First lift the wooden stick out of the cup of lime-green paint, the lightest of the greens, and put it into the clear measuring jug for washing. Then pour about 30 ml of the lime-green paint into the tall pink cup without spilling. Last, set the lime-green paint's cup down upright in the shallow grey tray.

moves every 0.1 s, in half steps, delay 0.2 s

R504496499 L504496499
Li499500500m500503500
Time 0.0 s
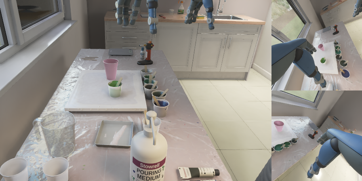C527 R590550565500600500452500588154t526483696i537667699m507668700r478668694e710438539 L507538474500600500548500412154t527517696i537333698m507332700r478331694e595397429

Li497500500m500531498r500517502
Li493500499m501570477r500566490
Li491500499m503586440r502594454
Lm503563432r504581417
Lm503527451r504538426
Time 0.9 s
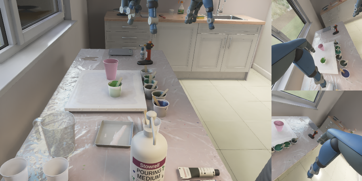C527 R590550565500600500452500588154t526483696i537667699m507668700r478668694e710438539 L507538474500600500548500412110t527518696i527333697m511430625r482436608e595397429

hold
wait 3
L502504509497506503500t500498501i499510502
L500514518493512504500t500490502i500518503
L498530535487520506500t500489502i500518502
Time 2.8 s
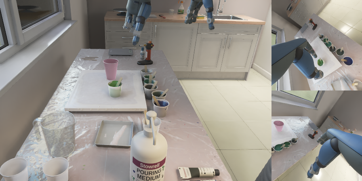C527 R590550565500600500452500588154t526483696i537667699m507668700r478668694e710438538 L502562499478592469496467406048t527480698i527382700m511430620r482436607e594425467

L497556562476540512500t500489500e505606571
L497558562476542512500t500497499i500505499m500500499r500500499e504612570
L497560562475542511500t500491498i501511498m500500496r500499496
L497560562475542511500t500497500i499500500m500500501r500499500
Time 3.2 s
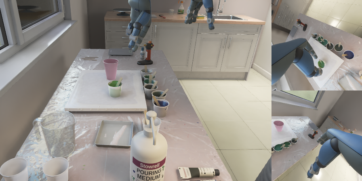C527 R590550565500600500452500588154t526483696i537667699m507668700r478668694e710438538 L500571509465586462478453414034t527467698i527386700m511430620r482436607e596439478

L497562562475542513500i499497500m500500502r500500501
L494572558475542513500
L488584552476542512500
L480598532481536511500e475634526
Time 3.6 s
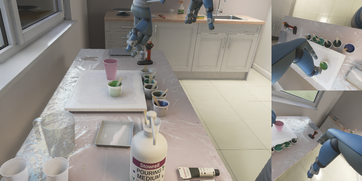C527 R590550565500600500452500588154t526483696i537667699m507668700r478668694e710437538 L498581519452578459463440429029t527464698i527388700m511430620r482435606e598455486

L473604512486528509500e465626514
L473598489e461606504
L474580478e461586497
L481556477e464560491
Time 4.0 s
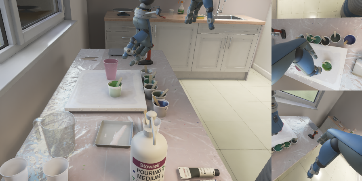C527 R590550565500600500452500588154t526483696i537667699m507668700r478668694e710437538 L494596524441570460454430445029t527464698i527387699m511430620r482436607e595472490

L486536480e468546490
L495518488
hold
hold
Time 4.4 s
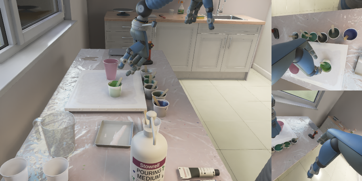C527 R590550565500600500452500588154t526483696i537667699m507668700r478668694e710437538 L490606521439569461454430446029t527464698i527387699m511430620r482436607e592477489

hold
hold
L502504496t499494500i500503501
L499512496
L494526492499502498500t500494500i501504500
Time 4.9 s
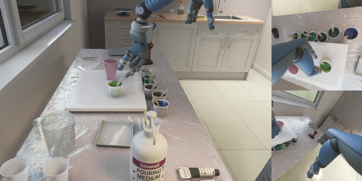C527 R590550565500600500452500588154t526483696i537667699m507668700r478668694e710437538 L490607521439570462454430446029t527464698i527387699m511430620r482436607e591477489

L487534490t500495500i501507500
L486536486t500495500i501507500
L485530482t500496500
L490520485t500496500i500506500
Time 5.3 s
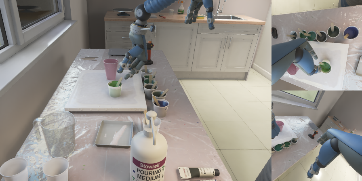C527 R590550565500600500452500588154t526483696i537667699m507668700r478668694e710437538 L488612520440570462453430447019t526456698i528392700m511430620r482436607e588482488

L494512487t500496500i500506500
L498504491t500495500i501507500
Lt500495500i501507500
Lt500495500i501507500
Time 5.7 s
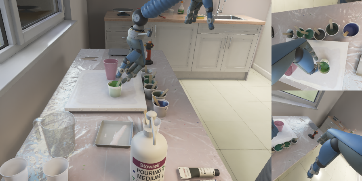C527 R590550565500600500452500588154t526483696i537667699m507668700r478668694e710437538 L486616518439570462453430447010t527451698i528400700m511430620r482436607e586484487

Lt500495500i501506500
Lt500495500i501507500
Lt500495500i501506500
Lt499495500i500507500
